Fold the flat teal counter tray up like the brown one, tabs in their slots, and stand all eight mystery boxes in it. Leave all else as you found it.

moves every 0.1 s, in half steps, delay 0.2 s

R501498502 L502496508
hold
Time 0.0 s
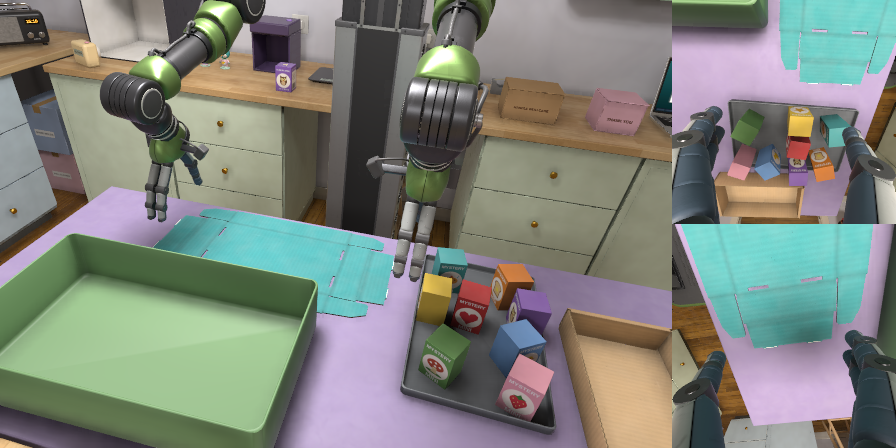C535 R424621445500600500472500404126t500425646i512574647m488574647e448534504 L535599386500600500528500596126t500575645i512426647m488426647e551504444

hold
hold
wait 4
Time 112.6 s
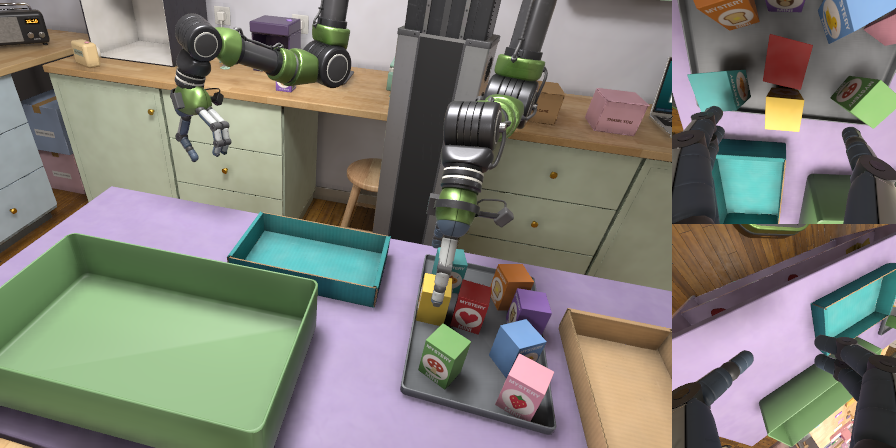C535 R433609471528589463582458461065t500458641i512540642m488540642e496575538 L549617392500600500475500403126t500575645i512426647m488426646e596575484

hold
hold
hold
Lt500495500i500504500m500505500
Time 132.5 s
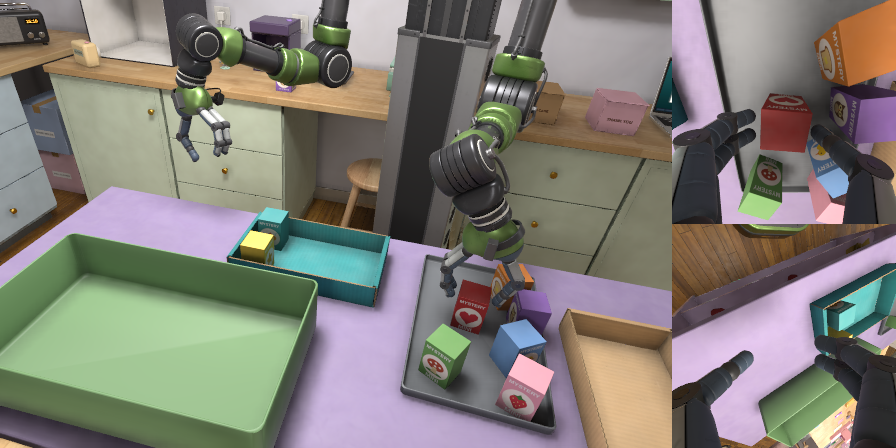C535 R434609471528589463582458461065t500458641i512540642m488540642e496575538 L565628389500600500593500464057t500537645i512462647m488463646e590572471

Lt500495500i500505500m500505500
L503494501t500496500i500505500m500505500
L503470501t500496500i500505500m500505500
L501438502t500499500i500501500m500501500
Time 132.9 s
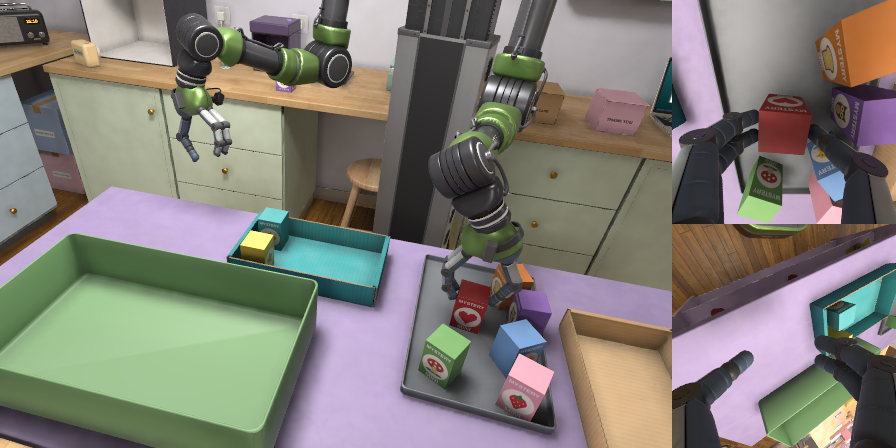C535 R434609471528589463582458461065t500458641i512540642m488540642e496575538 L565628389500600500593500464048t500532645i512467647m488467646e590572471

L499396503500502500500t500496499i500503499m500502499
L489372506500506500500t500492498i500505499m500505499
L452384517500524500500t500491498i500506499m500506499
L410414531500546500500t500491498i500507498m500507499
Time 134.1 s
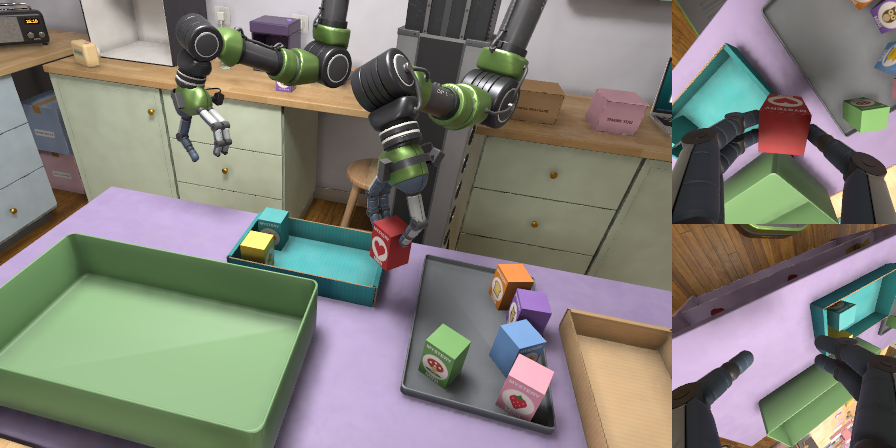C535 R434609471528589463582458461065t500458641i512540642m488540642e496575538 L522605403501600500542500409045t500531645i512468647m488468646e578570473

L343504554501580502500
L349506553499578503500
L372514545499564503500
L403522535499550503500
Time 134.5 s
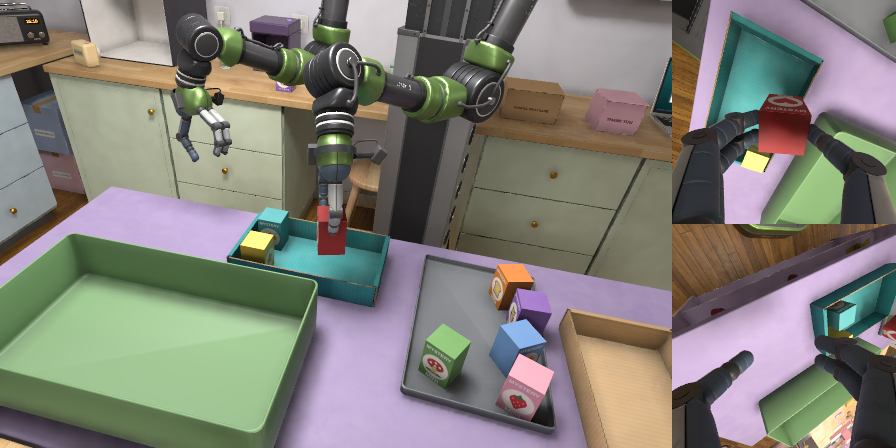C535 R433609471528589463582458461065t500458641i512540642m488540642e496575538 L496606411501600500499500400045t500531645i512468647m488468646e568567473

L441520521502530504500
L473510510502516504500
hold
L501500502
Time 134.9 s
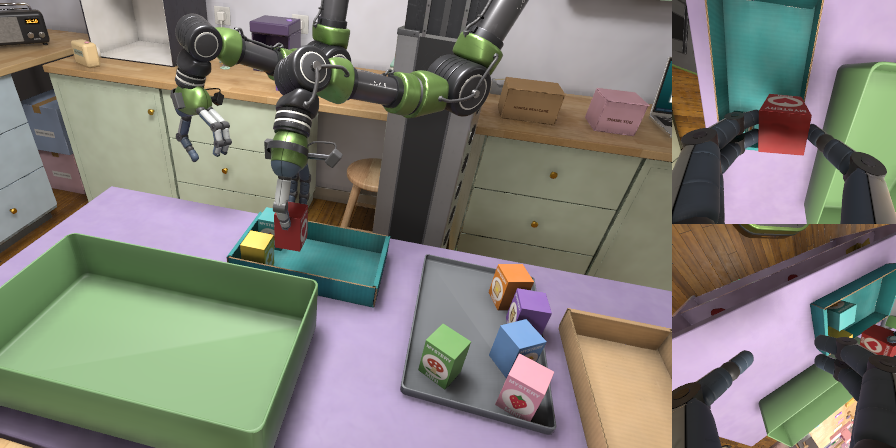C535 R433609471528589463582458461065t500458641i512540642m488540642e496575538 L484609415501600500477500403045t500531645i512468647m488468646e563564473

hold
hold
hold
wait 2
L504498500
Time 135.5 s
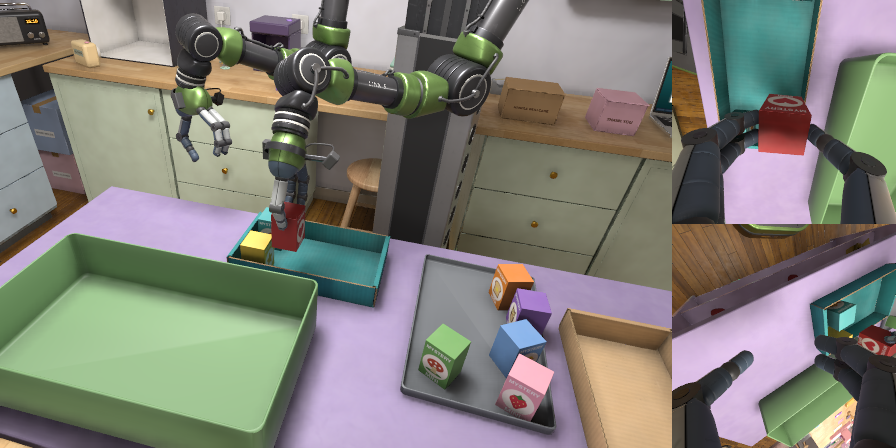C535 R433609471528589463582458461065t500458641i512540642m488540642e496575538 L483609415500600500476500403045t500531645i512468647m488468646e563564473

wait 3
L503524501
L502550499497500499500
L504570498
L502576499
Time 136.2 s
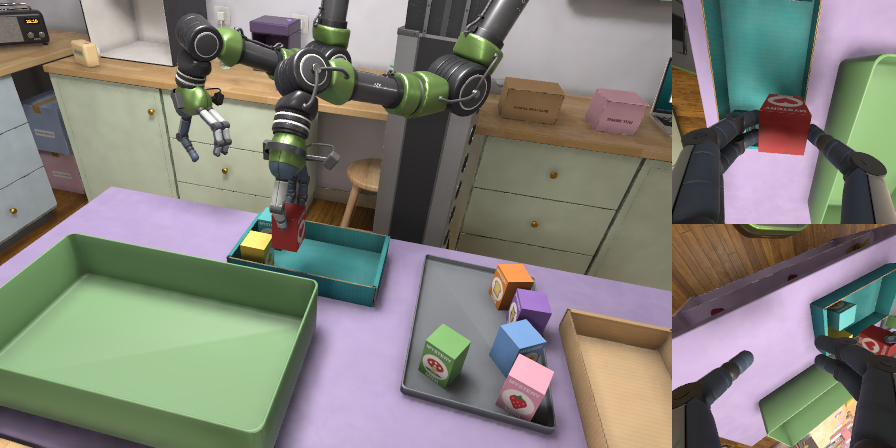C535 R433609471528589463582458461065t500458641i512540642m488540642e496575538 L483611415500600501476501403045t500531645i512468647m488468646e563565473

L503574501
L504568503
L503554501
L503540501
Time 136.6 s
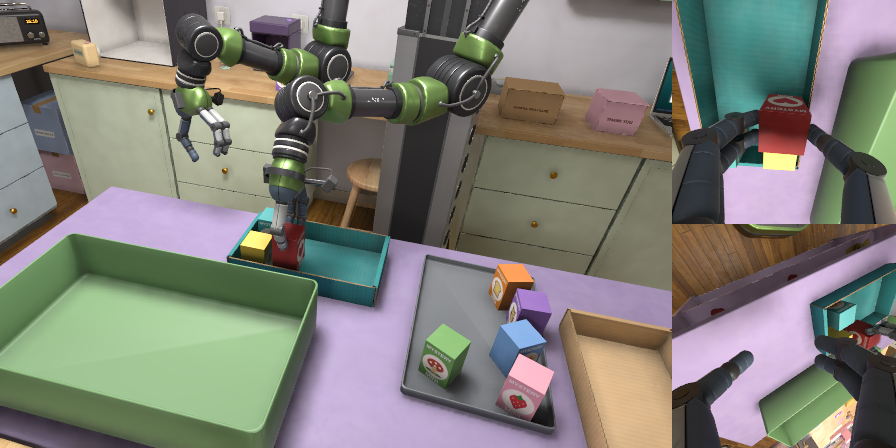C535 R433609471528589463582458461065t500458641i512540642m488540642e496575538 L483623415501600500476500403045t500531645i512468647m488468646e564565473

L503524501
hold
hold
hold
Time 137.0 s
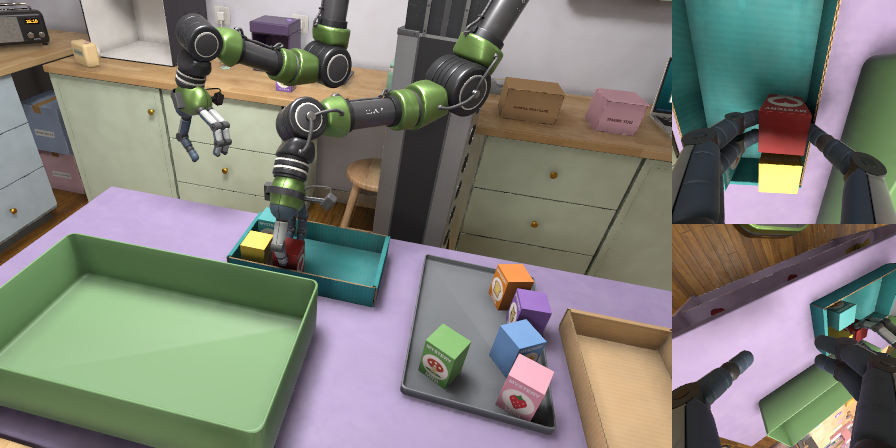C535 R433609471528589463582458461065t500458641i512540642m488540642e496575538 L483629414500600499476499403045t500531645i512469647m488469646e563565473

hold
Lt500496500i500503500m500503500
L504502503t500501500i500501500m500501500
L504500503t500502500i500498500m500498500
L504496503t500503500i500497500m500497500
L503478501t500503500i500496500m500496500
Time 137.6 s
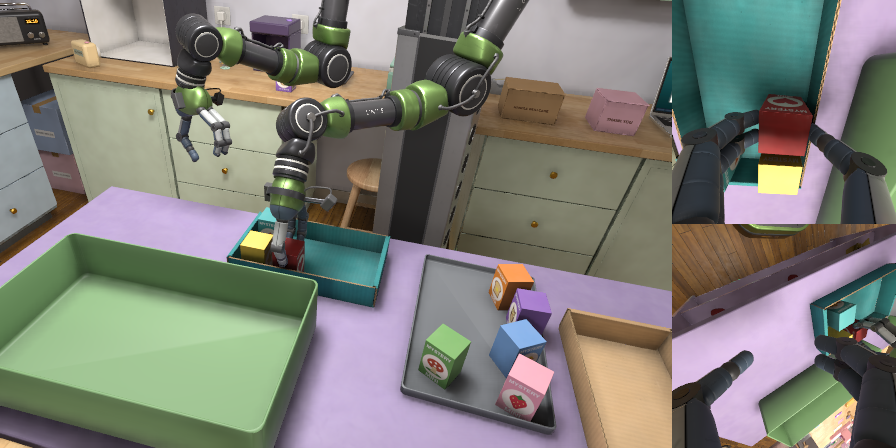C535 R433609471528589463582458461065t500458641i512540642m488540642e496575538 L483629415500600499476499403047t500533645i512468647m488468646e563565473

L506456499500498500500t500508500i500492500m500492500
L523432483500490500500t500512500i500488500m500489500
L546422463500478500500i500490500
L581436435501462502500m500494500
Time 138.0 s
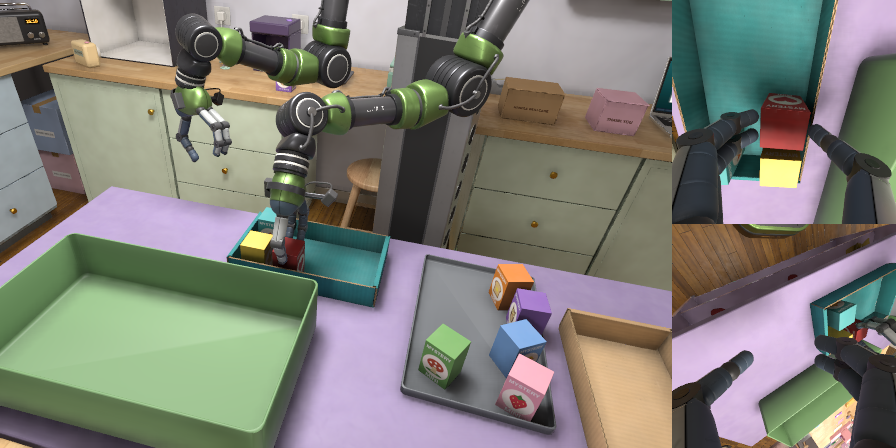C535 R433609471528589463582458461065t500458641i512540642m488540642e496575538 L484624414500600499478499403062t500540645i512461647m488461646e564565473

L609462411500450500500
L628484396500442500500
L636494390500438500500
L639496388500436500500
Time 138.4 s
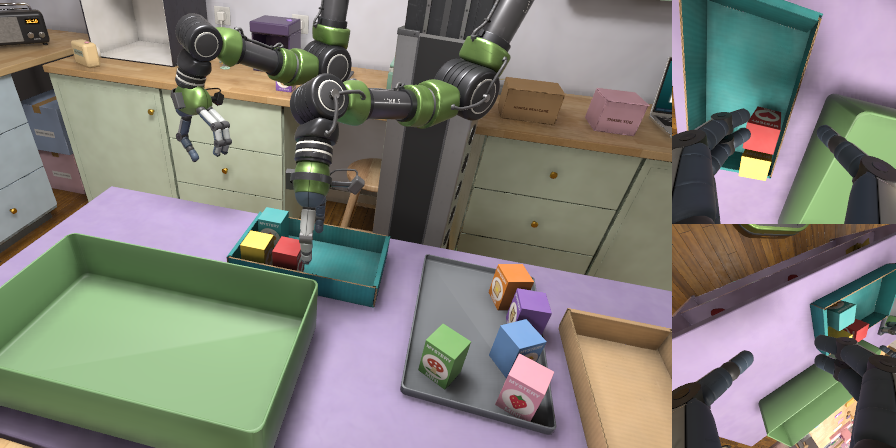C535 R433609471528589463582458461065t500458641i512540642m488540642e496575538 L499616402500600500501500400073t500546645i512455647m488455646e569566470

L638496386500434500500
L638496386499434498500
L638498386499436498500
L639498388499436498500
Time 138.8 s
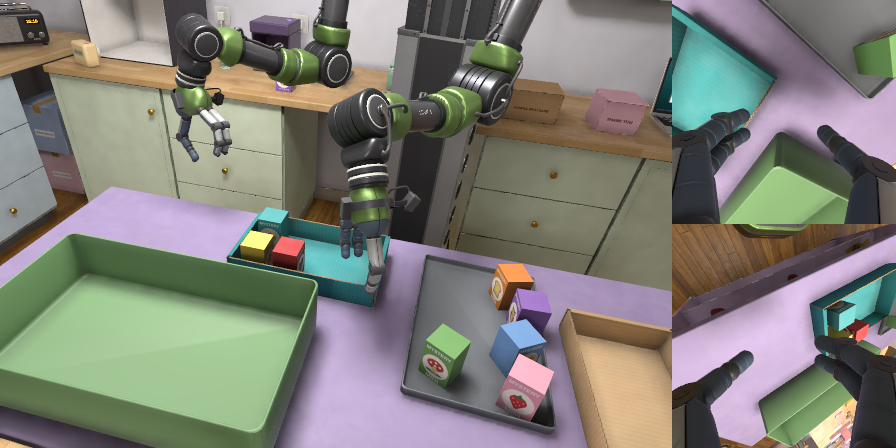C535 R434609471528589463582458461065t500458641i512540642m488540642e496575538 L521616383499600500537500407073t500546645i512455647m488455646e574566463

L632500392499440498500
L611514412499450498500
L584524434497462499500
L551524461498476501500
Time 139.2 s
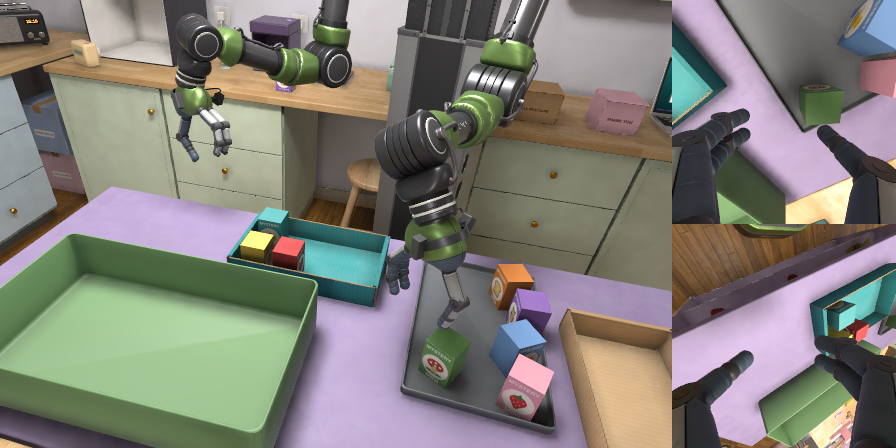C535 R434609471528589463582458461065t500458641i512540642m488540642e496575538 L542616366500600500565500424074t500546645i512455647m488455646e576562453

hold
hold
hold
L501498502499500498500
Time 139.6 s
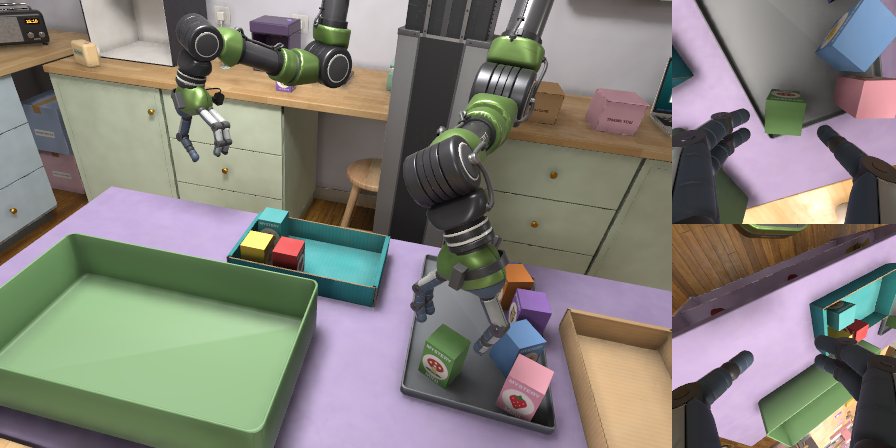C535 R434609471528589463582458461065t500458641i512540642m488540642e496575538 L548620361499600500573500432074t500546645i512455647m488455646e578561449

hold
hold
L502518504t500495500i500504500m500505500
L500536504502500499500i500505500
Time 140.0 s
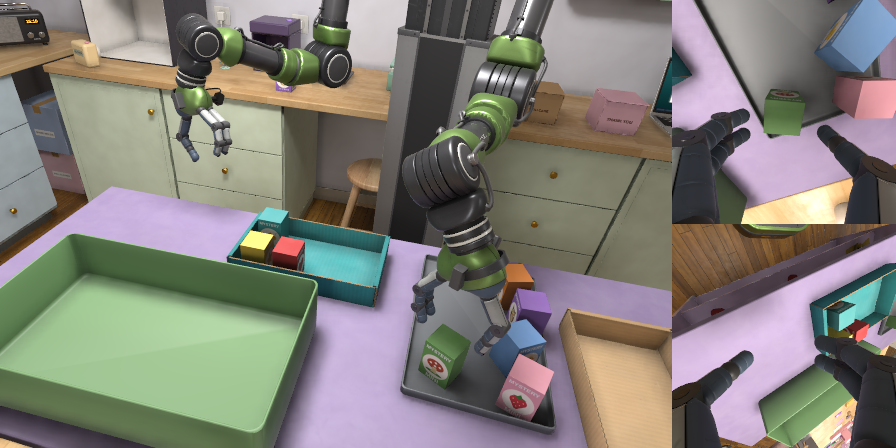C535 R434609471528589463582458461065t500458641i512540642m488540642e496575538 L548620361500600499573499432074t500546645i512455647m488455646e577561449

L500548504t500494500m500505500
L501546502t500495500i500505500m500505500
L501534502t500495500i500505500m500505500
Lt500495500i500505500m500505500
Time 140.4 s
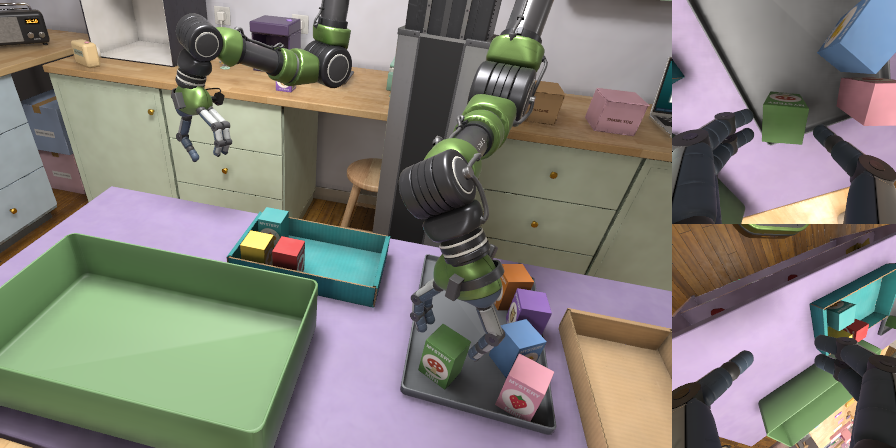C535 R434609471528589463582458461065t500458641i512540642m488540642e496575538 L548626361501600500573500432063t500540645i512459647m488460646e577560449

Lt500495500i500505500m500505500
Lt500495500i500505500m500505500
Lt500496500i500505500m500505500
L502494504t500496500i500505500m500505500
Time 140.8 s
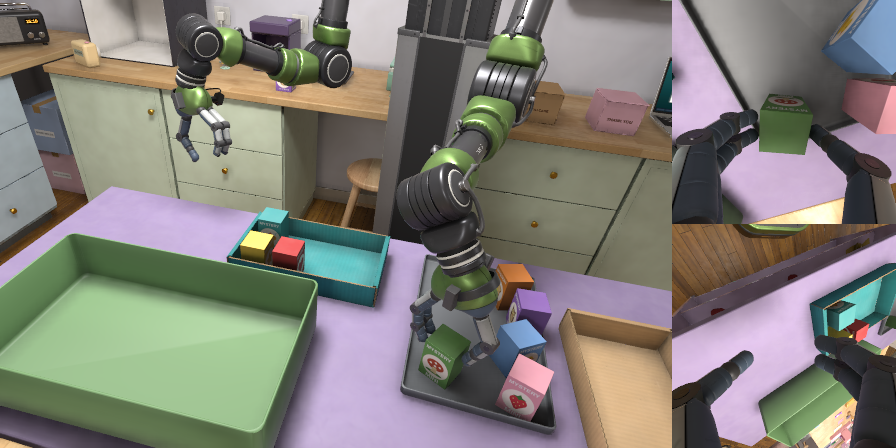C535 R434609471528589463582458461065t500458641i512540642m488540642e496575538 L548628361501600500573500432052t500534645i512465647m488466646e577560448

L501468502t500496500i500505500m500505500
L501436502t500501500i500501500m500499500
L501402502t500497500i500502500m500502500
L498382508501504502500t500493499i500504499m500504499
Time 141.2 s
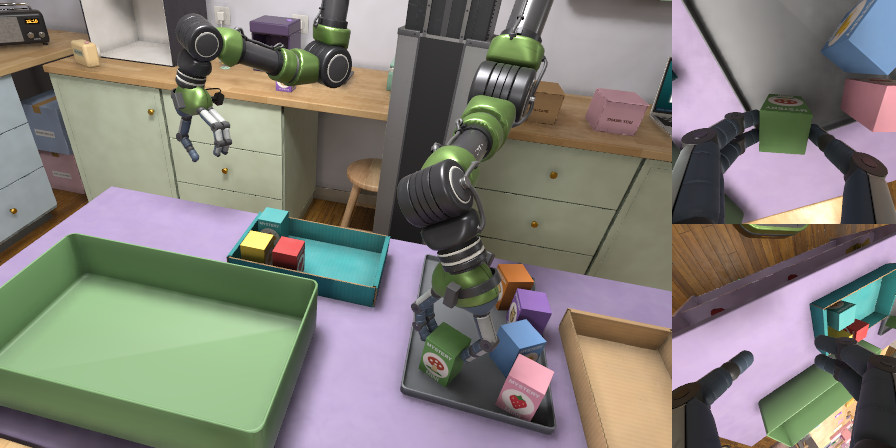C535 R434609471528589463582458461065t500458641i512540642m488540642e496575538 L548624361501600500573500432047t500533645i512468647m488468647e577560449

L481388531501512502500t500490498i500506498m500507498
L458408557500522500500i500507498
L437444585500532500500t500491498i500508499m500508499
L426472602500540500500
